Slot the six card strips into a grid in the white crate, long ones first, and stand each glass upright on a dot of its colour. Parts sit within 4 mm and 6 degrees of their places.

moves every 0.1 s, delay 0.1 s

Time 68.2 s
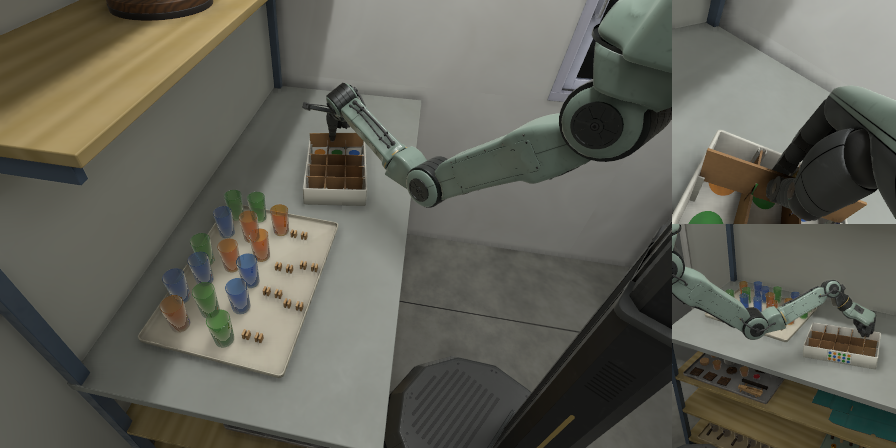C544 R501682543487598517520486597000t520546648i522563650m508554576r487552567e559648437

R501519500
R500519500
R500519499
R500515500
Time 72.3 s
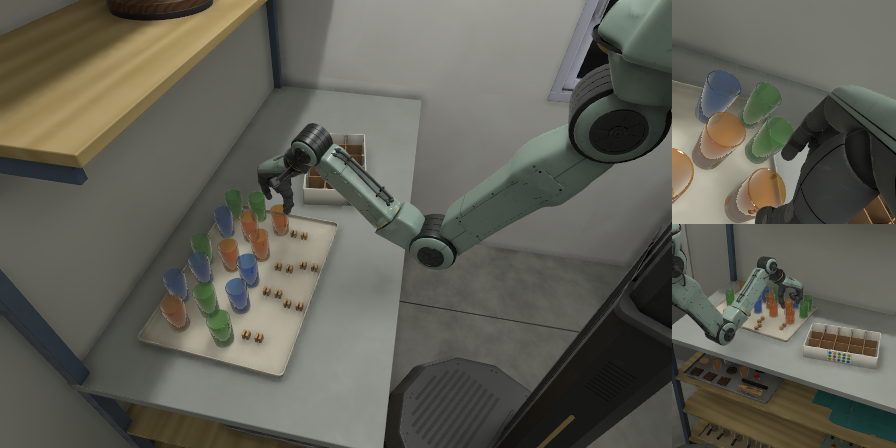C544 R464677452499600502431498573037t519518648i520594650m508552590r487548580e557663403

R501509500
R501517500
R501518500
R501515500t500502500i500498500
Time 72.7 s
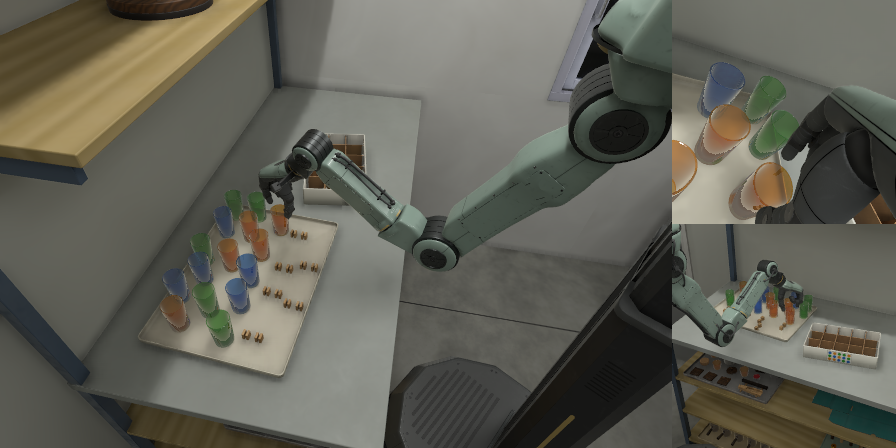C544 R464682452499600501431498573037t519518648i520594650m508552590r487548580e559664402

R500511500t500506500i500495500
R500507500
Ri500495500
Rt500503500i500495500
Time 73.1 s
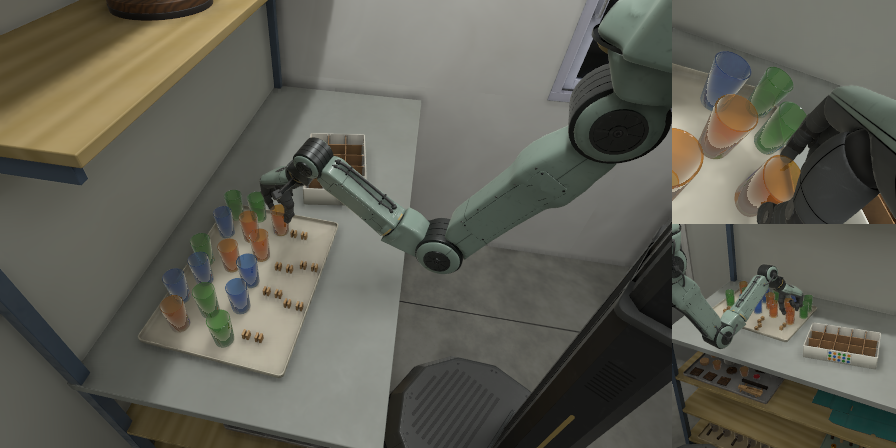C544 R464686452499600501431498573030t519522648i520590650m508552590r487548580e561665401

Rt500503500i500495500
Rt500503500i500495500
Rt500502500i500497500m500500499
Rt501506499i501493498m500500497r500501498
Rt501512498i501489497m500499496r500500496
Ri501488497m500500496
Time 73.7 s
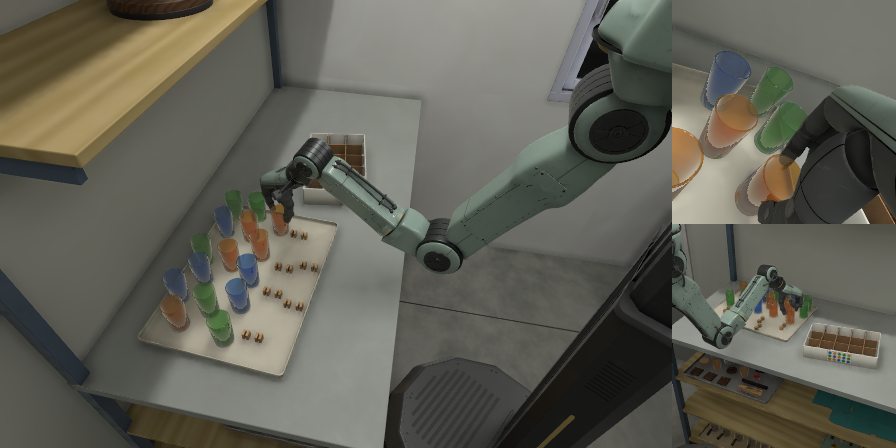C544 R464686452499600501431498573026t519524649i520586650m508552589r487548579e561665401

R500498500t501513498m500500496r500500496
R500485501i502488498m500500496r500500497
R501471504m500500496r500500497
R505467518m500500496r500501497
